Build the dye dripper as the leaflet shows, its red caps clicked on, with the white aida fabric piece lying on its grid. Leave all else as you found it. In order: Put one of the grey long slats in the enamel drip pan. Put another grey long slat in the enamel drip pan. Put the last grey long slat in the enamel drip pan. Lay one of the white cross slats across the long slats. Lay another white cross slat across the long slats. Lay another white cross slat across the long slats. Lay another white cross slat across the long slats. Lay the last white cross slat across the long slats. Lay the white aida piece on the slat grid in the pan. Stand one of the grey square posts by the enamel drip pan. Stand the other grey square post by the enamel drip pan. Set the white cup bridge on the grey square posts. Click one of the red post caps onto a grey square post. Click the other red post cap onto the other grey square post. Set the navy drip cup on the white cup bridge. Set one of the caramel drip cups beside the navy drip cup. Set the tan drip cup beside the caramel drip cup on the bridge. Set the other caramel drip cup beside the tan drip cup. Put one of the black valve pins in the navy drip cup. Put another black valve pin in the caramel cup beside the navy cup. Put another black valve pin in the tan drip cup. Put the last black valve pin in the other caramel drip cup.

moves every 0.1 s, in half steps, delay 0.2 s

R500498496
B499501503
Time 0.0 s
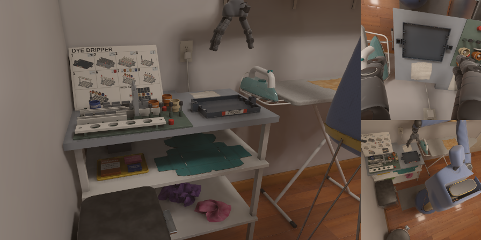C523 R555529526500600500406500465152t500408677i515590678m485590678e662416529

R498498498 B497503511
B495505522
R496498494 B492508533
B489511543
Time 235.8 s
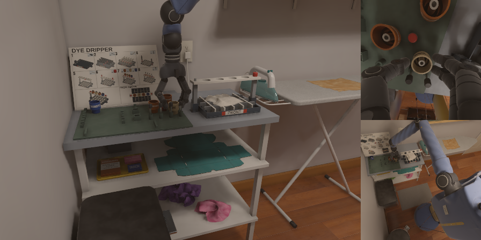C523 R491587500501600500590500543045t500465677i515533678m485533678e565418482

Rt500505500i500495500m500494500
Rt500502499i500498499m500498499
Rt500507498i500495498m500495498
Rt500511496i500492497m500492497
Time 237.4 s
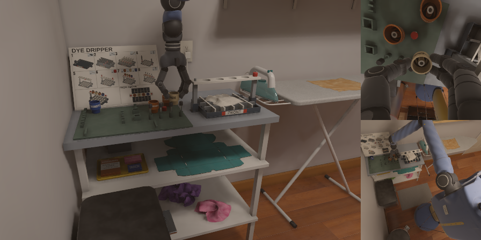C523 R491573499500600500590500543036t500470676i515529678m485528678e571412483

R532474434
R534510428
R527544442e488526503
R518562461e476544503
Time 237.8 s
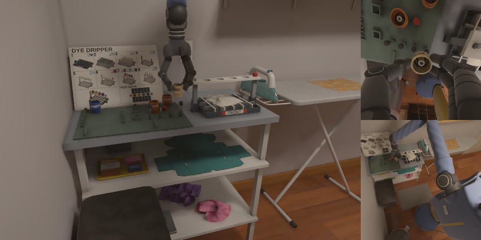C523 R497565487500600501590500543036t500470676i515529678m485528678e577403483

R511562477498500500500
R507550486
R505534490
R508522492
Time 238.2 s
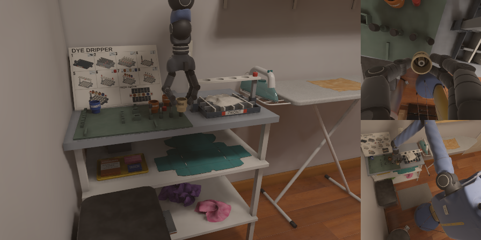C523 R499578480500600500590500543036t500470676i515529678m485528678e574408484

R506508496
hold
hold
R502498500
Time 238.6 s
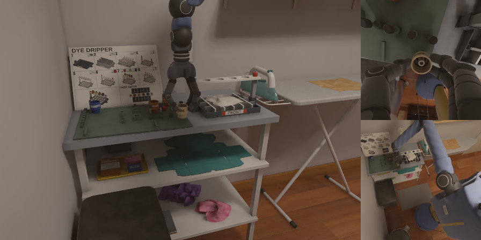C523 R500582479500600500590500543036t500470676i515529678m485528678e572411483

R504502498
R504506498
R504506498
R504506498
R504506498
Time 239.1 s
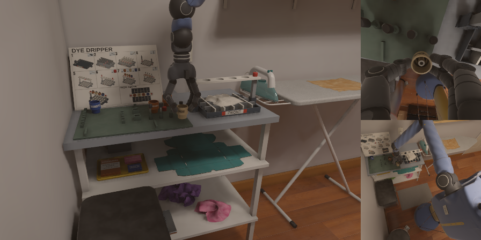C523 R500583479500600500590500543036t500470676i515529678m485528678e571412483

R504504498
R502504500
R502504500
R502506498
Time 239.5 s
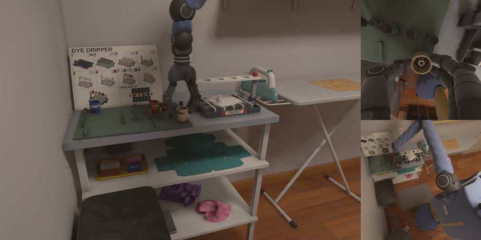C523 R501585479500600500590500543036t500470676i515529678m485528678e570413483

hold
R504498500
hold
hold
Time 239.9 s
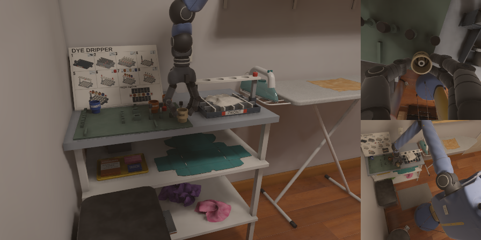C523 R500587479500600499590500543036t500470676i515529678m485528678e570414483

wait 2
R502496498
hold
Rt500508498i500494499m500494499
R502498500t500502500i500499500m500499500
Rt500499500i500501500m500501500
Rt500498500i500502500m500502500
Rt500497500i500503500m500503500
Rt500495500i500505500m500505500
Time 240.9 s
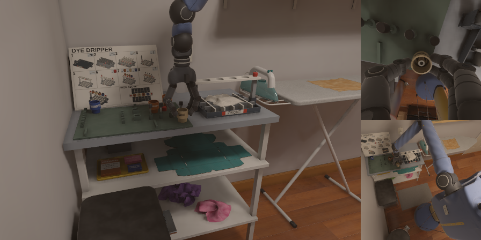C523 R500587479500600500590500543039t500468677i515530678m485530678e570414483

hold
hold
hold
hold
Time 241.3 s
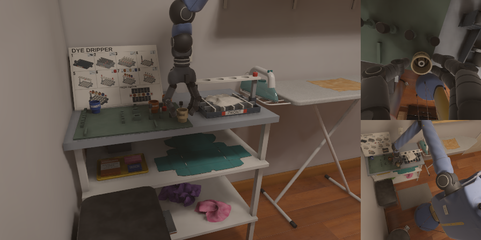C523 R500587479500600500590500543049t500463677i515535678m485535678e570414483

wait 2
R502490498
R502474498
R502456502500502500500
R497440510500510500500
R485432523500522500500
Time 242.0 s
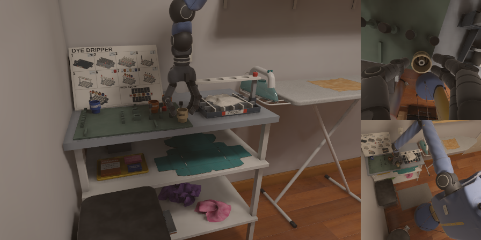C523 R500585479500600500590500543049t500463677i515535678m485535678e571412483

R471440546500542500500
R458458565500558500500
R452480575498566498500
R450502575498566498500
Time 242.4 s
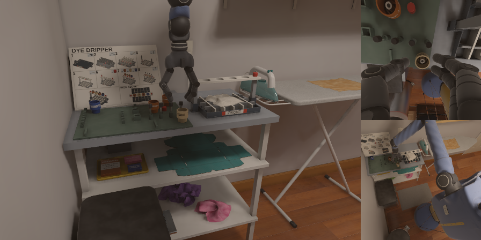C523 R497572485500600500597500526049t500463677i515535678m485535678e575407483

R450518571500564500500e460564498
R458526565502558500500e460566496
R469532550502546500500
R480536533502532500500
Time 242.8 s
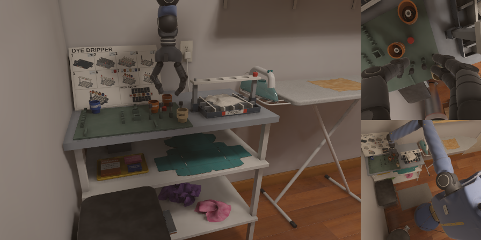C523 R486572501501600498597499477049t500463677i515535678m485535678e570415484

R489530519502520502500
R495518510502510502500
R500506504
hold
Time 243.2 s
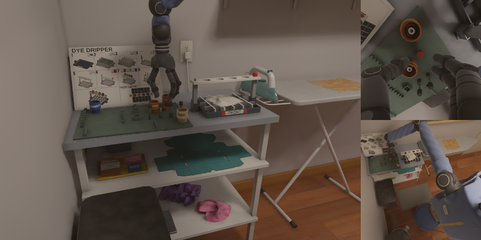C523 R480580510501600497588498452049t500463677i515535678m485535678e563424482

hold
hold
R502502498502500500500t500506500i500494500m500493500
R500510498t500505500i500497500m500497500
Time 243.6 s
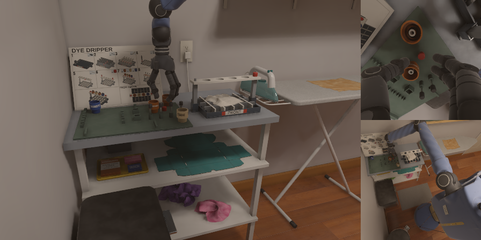C523 R480581510500600498587499451049t500463677i515535678m485535678e563425482

R500514498t500504499i500496499m500496499
R500512498t500503500i500497500m500496500
R502512498t500505500i500495500m500495500
R504512498
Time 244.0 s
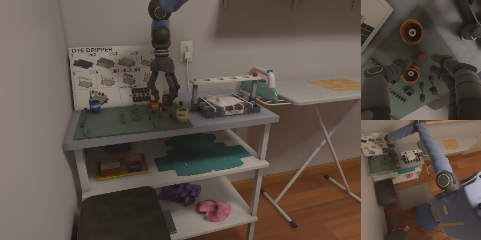C523 R479584510501600499587499451041t500468677i515532678m485531678e561426482

R504516498t500505500i500495500m500495500
R502522498t500502500i500498500m500498500
R502522500t500506498i500495499m500495499
R504518500t500502500i500499500m500499500
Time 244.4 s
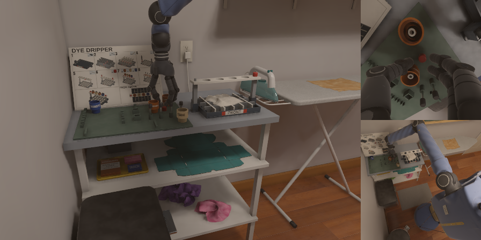C523 R479587510501600499587499451031t500473677i515527678m485526678e560428481

R504512498t500505499i500496499m500496499
R502506498t500498501i500500501m500501500
R502500498
hold
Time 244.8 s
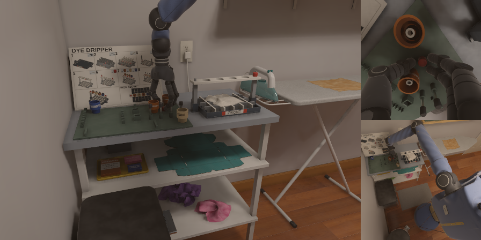C523 R479592510501600499587499451024t500477676i515524678m485523678e558431481

hold
hold
Rt500505500i500494499m500496500
hold
Rt500505500i500494499m500496500
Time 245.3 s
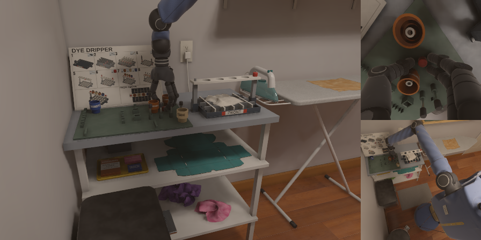C523 R479593510501600499587499451026t500475676i515524679m485524678e557431481

Rt500505500i500495500m500496500
Rt500505500i500496500m500496500
Rt500505500i500496500m500496500
Rt500501500i500499500m500501500
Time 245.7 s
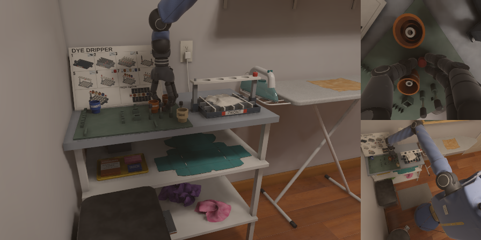C523 R479593510501600499587499451014t500481677i515517678m485519678e557431481

Rt500503498i500498499m500498499
Rt500506497i500495498m500495498
Rt500507497m500494498
Rt500505498m500496498
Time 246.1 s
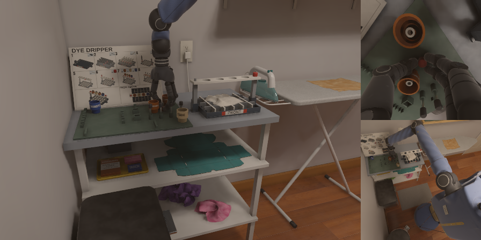C523 R479593510501600499587499451012t500483676i515516678m485518678e558431481

Rm500496499
R504490498t500505498
R504480498
R506466500
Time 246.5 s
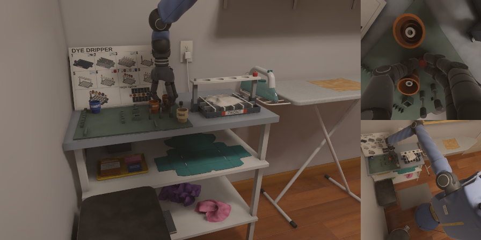C523 R479593510501600499587499451010t500483676i515516678m485517677e557431481

R514452499t500506498m500495498
R524434501500498500500
R532422500500494500500i500495498
R540412502500492500500t500507498e543452510
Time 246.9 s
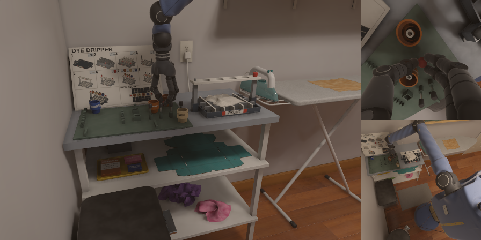C523 R481585510500600499587499451010t500483676i515516678m485517678e561427482

R544408501498492498500i500494498m500494498e549454509
R550408501498492498500t500508497
R554412501498492500500
R564424502498490500500
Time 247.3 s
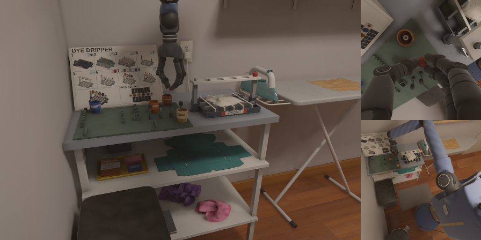C523 R489566511500600499590500456010t500484676i515515678m485517677e573414484

R574440504498488498500
R576464504498486498500
R568488504498488500500
R552506503500492500500e518494501
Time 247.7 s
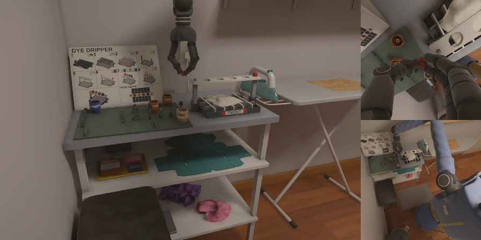C523 R503552512501600499593499464009t500484676i515515678m485517677e586399484

R534512500500494500500e506508504
R518508499
hold
hold
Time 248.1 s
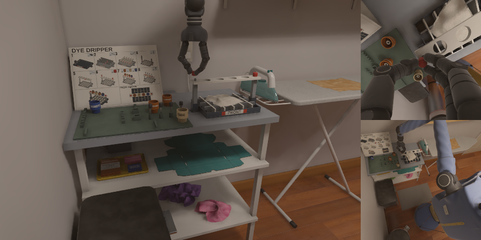C523 R513553512500600499595499469009t500484676i515515678m485517677e593394484

R502496498
hold
R502498498
R502502498500500498500
R502506498
R500506498
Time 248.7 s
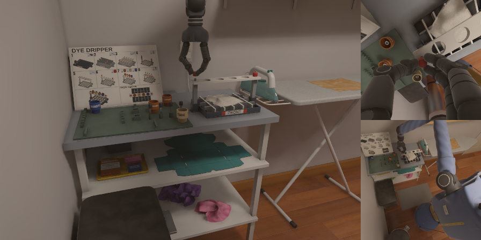C523 R514554512500600499595499469009t500484676i515515678m485517677e593394484

R502506498
R502506498
R502506498
R502504498
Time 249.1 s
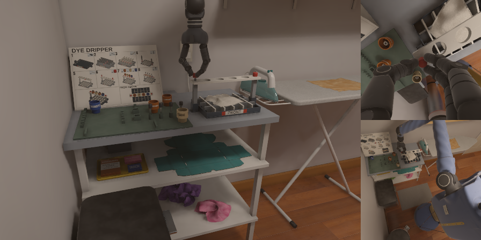C523 R514556512501600499595498469009t500484676i515515678m485517677e592395484

R502504498
R502506498
R502504498
R502500498
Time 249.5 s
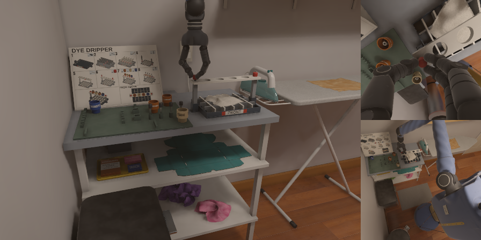C523 R514557512501600499595498469009t500484676i515515678m485517677e591396484

hold
hold
R502498498t500514494i500489496m500489496
R502500498t500522489i500482492m500482493
R502504498t500524488i500480492m500480492
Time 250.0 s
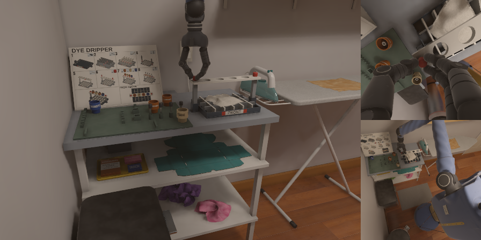C523 R514558512501600499595498469009t500484676i515515678m485517677e590396484

R502504498t500524488
R502504498i500481492
R502508498
R502510498
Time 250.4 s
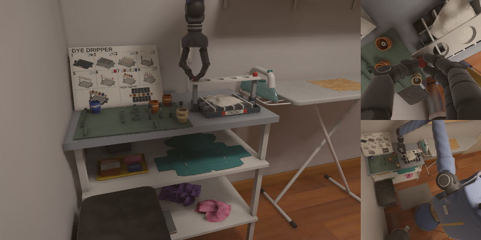C523 R514559512501600499595498469007t500485675i515514677m485516677e590396484

R500512498
R500514498
R502516498
R502518496
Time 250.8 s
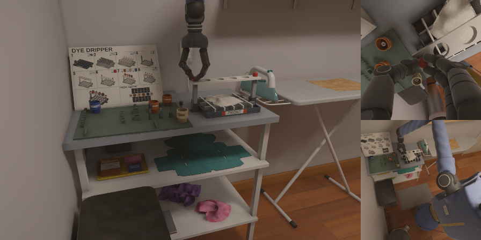C523 R513560512501600499595498469006t500485675i515514677m485516677e589397484

R500498498
hold
R502500498
hold
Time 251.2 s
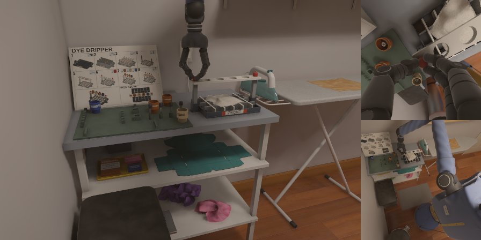C523 R513559513501600499595498469007t500485675i515514677m485516677e589397484

hold
R502500496
R502498496
R502492496
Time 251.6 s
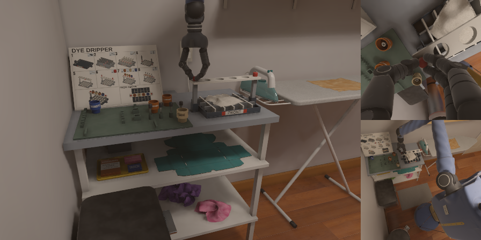C523 R514559512502600499595498469007t500485675i515514677m485516677e589397484

R502488496
hold
R502492498
hold
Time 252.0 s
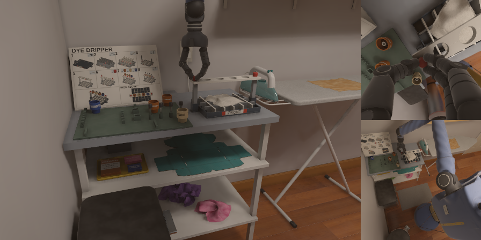C523 R514559512501600499595498469007t500485675i515514677m485516677e590396484

hold
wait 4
R500496496
hold
hold
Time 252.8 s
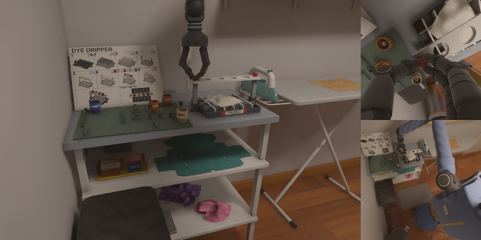C523 R514558512501600499595498469007t500485675i515514677m485516677e590396484

R502502498t500521490i500483493m500483493
R502508498t500510496i500492497m500492497
Rt500499500i500501500m500501500
R502496498t500498500i500502500m500502500
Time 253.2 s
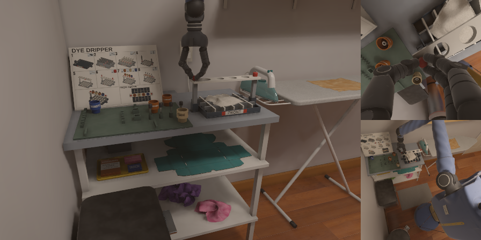C523 R513559512501600499595498469007t500485675i515514677m485516677e590396484

R502482498t500497500i500503500m500503500
R496464498500502500500t500497500i500503500m500503500
R478448497502512500500t500490500i500511500m500510500
R457448492502522502500t500482500i500518500m500517500
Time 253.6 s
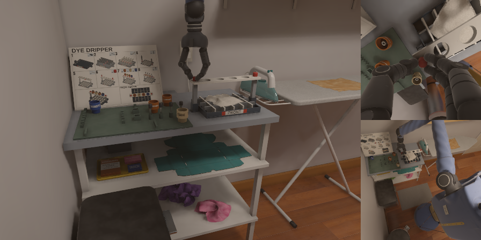C523 R513558512501600499595498469012t500482676i515517678m485519678e590396484

R431464490502534502500t500483500i500517500e474534505
R411486489502544504500m500510500e456558509
R401508488502548504500
R403522490502550504500t500498501
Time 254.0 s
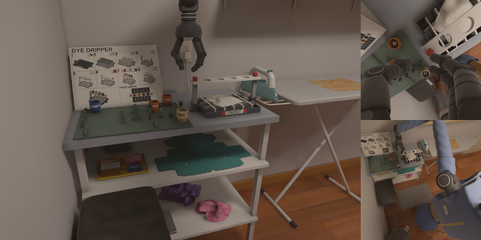C523 R504549511500600500589500455042t500467676i515532678m485533678e590395484

R403528488502550506500
R405526487502548506500
R407526487502548506500
R407526487502548508500
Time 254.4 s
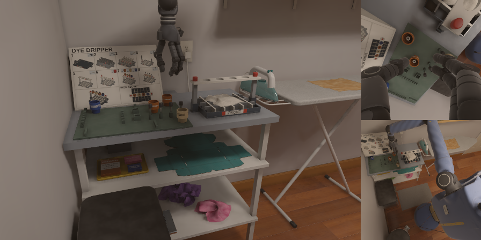C523 R483553510497600501566503425052t500462677i515536678m485536678e578409485

R407528489502548508500
R407526489500546508500
R407528489500546508500
R407526489503548510500
